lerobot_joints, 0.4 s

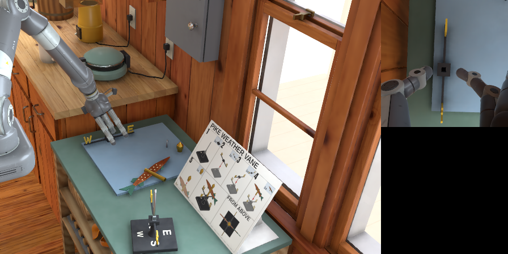R joints -64 49 -34 113 50 13 79, 559 289 834, 38 0 -93, 1 -100 1, 46, tips 0 -36 175, 30 122 159, 0 34 178, -30 125 157. Torso joints 787. Base. Camera -104 -1378 1979, 46 71 -54, 86 -51 7
{"j1.pos": -64.4, "j2.pos": 48.6, "j3.pos": -33.7, "j4.pos": 113.0, "j5.pos": 50.4, "j6.pos": 13.3, "j7.pos": 78.6, "grip.pos": 30, "thumb_x.pos": 0.0, "thumb_y.pos": -35.6, "thumb_z.pos": 175.3, "index_x.pos": 30.3, "index_y.pos": 122.4, "index_z.pos": 159.1, "middle_x.pos": 0.0, "middle_y.pos": 33.6, "middle_z.pos": 177.9, "ring_x.pos": -30.3, "ring_y.pos": 124.8, "ring_z.pos": 156.8, "t1.pos": 786.9, "forward.pos": 0.0, "left.pos": 0.0, "turn_left.pos": 0.0}

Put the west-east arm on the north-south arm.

{"j1.pos": -63.3, "j2.pos": 48.9, "j3.pos": -32.2, "j4.pos": 112.9, "j5.pos": 51.3, "j6.pos": 12.0, "j7.pos": 78.3, "grip.pos": 30, "thumb_x.pos": 0.0, "thumb_y.pos": -36.1, "thumb_z.pos": 175.5, "index_x.pos": 30.3, "index_y.pos": 125.1, "index_z.pos": 156.5, "middle_x.pos": 0.0, "middle_y.pos": 33.7, "middle_z.pos": 177.8, "ring_x.pos": -30.3, "ring_y.pos": 124.3, "ring_z.pos": 156.4, "t1.pos": 786.9, "forward.pos": 0.1, "left.pos": 0.0, "turn_left.pos": 0.0}
